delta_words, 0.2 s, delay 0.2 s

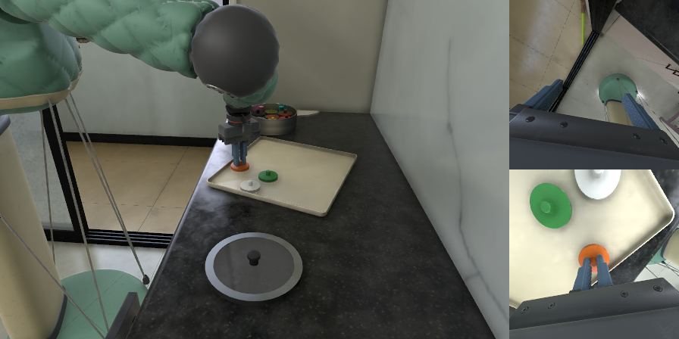R -42 490 962, 0 100 0, -86 0 -51, 11. L -308 273 1487, 0 100 0, 24 0 -97, 110. Base. Camera 515, 0 47 88, 100 0 0

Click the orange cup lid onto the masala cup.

R right 9 up 41 away 30 tipaway 0 close 5 L right 0 tipaway 0 B500500500
